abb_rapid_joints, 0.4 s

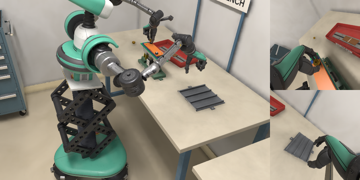R joints 93 88 -64 109 82 -74 22, 491 -410 1074, 1 0 -100, 100 -1 1, 65, tips 15 6 125, 24 86 126, 6 87 125, -10 40 66, -21 39 59. L joints 132 10 -115 87 106 -107 147, 488 65 1045, 0 -1 -100, -12 -99 1, 26, tips 15 -26 125, 24 -67 125, 6 -68 125, -10 -40 66, -22 -39 60. Torso joints 231. Base. Camera -279 -1309 1750, 35 73 -58, 91 -41 2
T_ROB_R: MoveAbsJ [92.7,88.2,-64.4,109.2,82.4,-74.4,22.2], vmax, fine, tool0;
T_ROB_R: g_MoveTo 65.0;
T_ROB_R: Set_thumb [15.4,6.4,124.5];
T_ROB_R: Set_index [23.7,86.2,125.6];
T_ROB_R: Set_middle [6.3,86.6,125.4];
T_ROB_R: Set_ring [-9.7,40.1,66.3];
T_ROB_R: Set_little [-21.4,39.4,59.1];
T_ROB_L: MoveAbsJ [132.1,10.0,-115.5,86.6,106.0,-107.5,147.1], vmax, fine, tool0;
T_ROB_L: g_MoveTo 25.6;
T_ROB_L: Set_thumb [14.6,-26.4,124.7];
T_ROB_L: Set_index [23.9,-66.5,125.3];
T_ROB_L: Set_middle [5.8,-67.5,124.8];
T_ROB_L: Set_ring [-9.8,-40.0,65.8];
T_ROB_L: Set_little [-21.5,-38.7,59.8];
Set_torso [231.0];
Set_base [0.0,0.0,0.0];

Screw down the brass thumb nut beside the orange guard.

T_ROB_R: g_MoveTo 65.6;
T_ROB_R: Set_thumb [15.5,5.8,124.5];
T_ROB_R: Set_index [23.7,86.4,125.6];
T_ROB_R: Set_middle [6.3,86.8,125.4];
T_ROB_R: Set_ring [-9.7,40.1,66.4];
T_ROB_R: Set_little [-21.4,39.5,58.4];
T_ROB_L: MoveAbsJ [132.7,11.0,-115.1,89.4,103.3,-106.2,143.1], vmax, fine, tool0;
T_ROB_L: g_MoveTo 20.2;
T_ROB_L: Set_thumb [15.6,-26.2,124.6];
T_ROB_L: Set_index [23.6,-61.9,125.5];
T_ROB_L: Set_middle [6.3,-61.3,125.4];
T_ROB_L: Set_ring [-9.9,-40.7,65.1];
T_ROB_L: Set_little [-21.3,-38.6,59.9];
Set_base [-0.2,0.0,0.0];
